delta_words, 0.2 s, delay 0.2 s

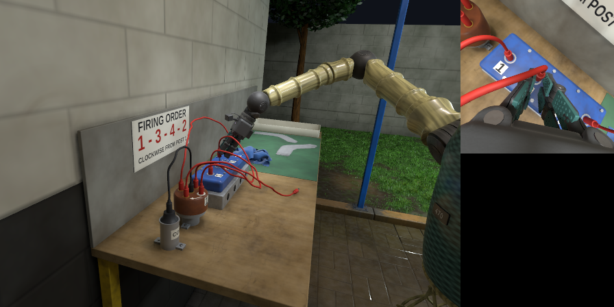R -3 340 1088, -51 86 -5, -10 -1 99, 15. Camera 520, 2 31 95, 100 -5 0

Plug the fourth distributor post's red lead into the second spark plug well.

R left 1 down 14 away 1 tipnear 1 tipleft 4 close 15
